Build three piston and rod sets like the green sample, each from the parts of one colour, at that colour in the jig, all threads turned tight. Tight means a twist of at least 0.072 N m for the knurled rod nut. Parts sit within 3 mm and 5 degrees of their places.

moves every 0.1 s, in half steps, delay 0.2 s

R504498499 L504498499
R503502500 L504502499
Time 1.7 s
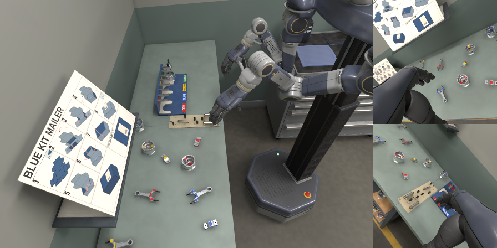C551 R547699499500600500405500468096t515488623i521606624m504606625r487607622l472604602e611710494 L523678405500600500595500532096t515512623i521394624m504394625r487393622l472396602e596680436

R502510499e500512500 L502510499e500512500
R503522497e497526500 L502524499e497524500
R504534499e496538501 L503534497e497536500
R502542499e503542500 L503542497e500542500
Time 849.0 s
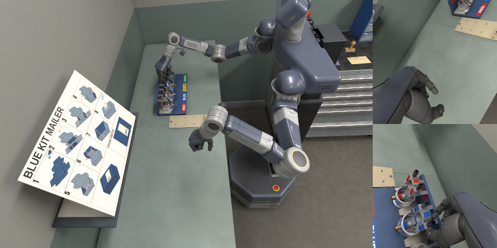C551 R448731533500600500427500431008t515530624i515564625m507543574r490541566l479539560e532716562 L500710387523597489586474457012t515473624i515435625m507457574r490460566l478461560e573687351

Rt500499500i500496500
Ri500496500
Rt500503499i500499499
Rt501508498i501495498m500500499r500500498l500500499
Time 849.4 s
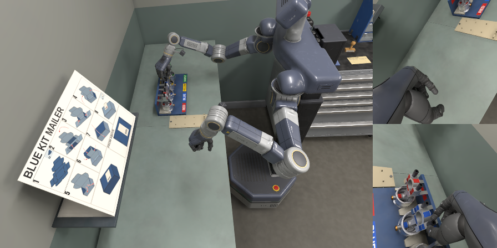C551 R448731533500600500427500431003t515533625i516560625m507543574r490541566l479539560e532716562 L500710387523597489586474457012t515473624i515435625m507457574r490460566l478461560e573687351

Rt501513497i501491497m500500497r500500497l500500497
Ri502490497l501500497
Rm500500497r500500497
Rm500500497r500500497l501501498
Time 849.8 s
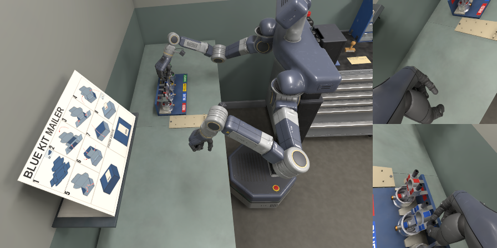C551 R448731533500600500427500431001t515535624i516558625m507543573r490541565l479540558e532716562 L500710387523597489586474457012t515473624i515435625m507457574r490460566l478461560e573687351

Rm500500497l500500498
Ri501490496m500500497r500500497l500500498
Rm500500497r500500497l500500498
hold
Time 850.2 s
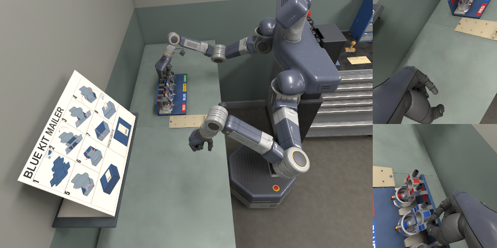C551 R448731533500600500427500431001t515535624i516558625m507543569r490540561l479540555e532716562 L500710387523597489586474457012t515473624i515435625m507457574r490460566l478461560e573687351

Rm500500497r500501497l500501498
hold
hold
Rm500501498r499501499l500501499
hold
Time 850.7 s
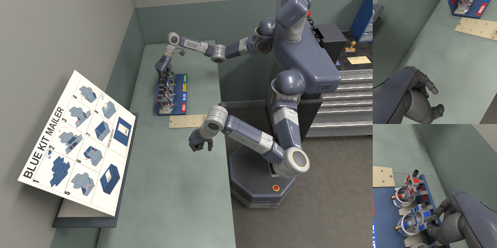C551 R448731533500600500427500431001t515535624i516558625m507544565r490541557l479541552e532716562 L500710387523597489586474457012t515473624i515435625m507457574r490460566l478461560e573687351

hold
Rm500500501r500500501l500500501
Rt500499499i500501499m500499502r500499502l500499502
Rt499495500i500505500m500499503r500499503
Rt496496500i503504500m500500503l501499502
Rt492499500i507501500m500500503r500500502
Rt490504500i510496500r500500502l501500502
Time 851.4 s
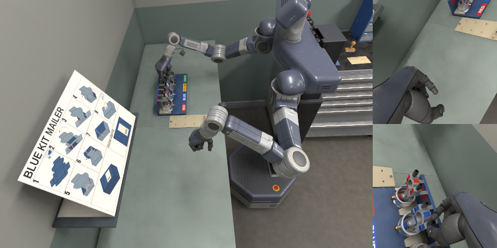C551 R448731533500600500427500431005t515532624i516561624m507544565r490541559l478541553e532716562 L500710387523597489586474457012t515473624i515435625m507457574r490460566l478461560e573687351

Rt491506500i509495500m500500502
Rt497507500i504493500
Rt505510499i498491498r500500501l500500501
Rt510512498i494488496m500500501
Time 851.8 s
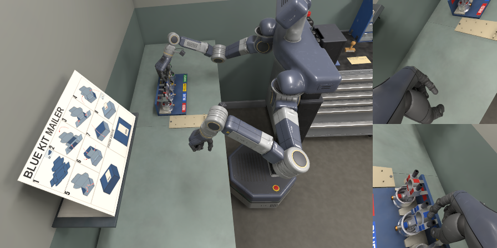C551 R448731533500600499427500431001t504535624i527558625m507544568r490541561l479541555e532716562 L500710387523597489586474457012t515473624i515435625m507457574r490460566l478461560e573687351

Rt511508499i495492497r500500501
Rt510507499m500500501
Rt510507499
Rt511508498i497492497
